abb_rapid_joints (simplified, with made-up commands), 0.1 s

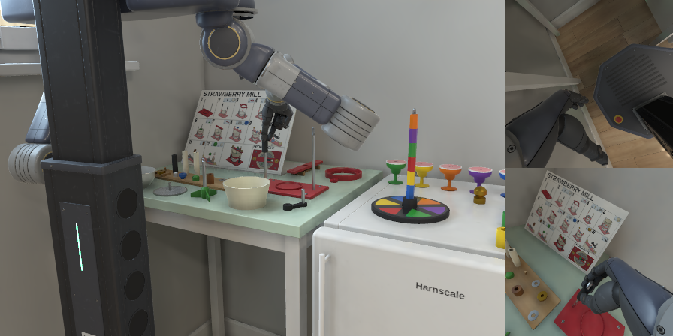R joints 71 56 -89 125 47 -70 48, 422 -140 1005, -1 29 -96, 99 13 2, 8, tips 16 35 124, 24 59 126, 6 57 125, -10 43 55, -22 42 51. L joints 4 -30 0 75 0 -50 1, 86 194 578, -67 -6 -74, -74 -6 67, 96, tips 15 12 123, 21 -106 124, 4 -106 125, -13 -107 122, -28 -104 102. Torso joints 635. Base. Camera -786 -679 1218, 88 43 -23, 43 -90 -3
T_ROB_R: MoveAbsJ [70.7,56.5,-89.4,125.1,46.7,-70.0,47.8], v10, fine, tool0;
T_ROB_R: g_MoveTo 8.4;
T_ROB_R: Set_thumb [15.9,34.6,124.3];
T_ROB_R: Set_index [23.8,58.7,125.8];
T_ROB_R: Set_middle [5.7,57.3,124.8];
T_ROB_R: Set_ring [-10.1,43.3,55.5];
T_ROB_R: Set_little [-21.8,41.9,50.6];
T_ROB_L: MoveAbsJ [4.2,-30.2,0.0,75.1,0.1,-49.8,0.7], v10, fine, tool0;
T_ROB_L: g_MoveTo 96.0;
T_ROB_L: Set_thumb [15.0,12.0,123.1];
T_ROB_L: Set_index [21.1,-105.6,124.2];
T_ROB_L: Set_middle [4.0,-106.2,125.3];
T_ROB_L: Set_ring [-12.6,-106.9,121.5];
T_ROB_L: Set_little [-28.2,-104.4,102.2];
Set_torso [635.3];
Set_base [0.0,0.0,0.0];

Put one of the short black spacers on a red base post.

T_ROB_R: MoveAbsJ [79.5,50.6,-95.9,121.6,49.6,-60.8,40.2], v400, fine, tool0;
T_ROB_R: g_MoveTo 0.0;
T_ROB_R: Set_thumb [16.9,55.6,116.3];
T_ROB_R: Set_index [21.2,45.5,120.8];
T_ROB_R: Set_middle [6.0,47.7,120.1];
T_ROB_R: Set_ring [-10.2,43.5,55.3];
T_ROB_R: Set_little [-21.4,41.9,50.6];
T_ROB_L: MoveAbsJ [4.2,-30.2,0.0,75.2,0.2,-49.9,0.6], v10, fine, tool0;
Set_base [-0.1,0.1,0.0];
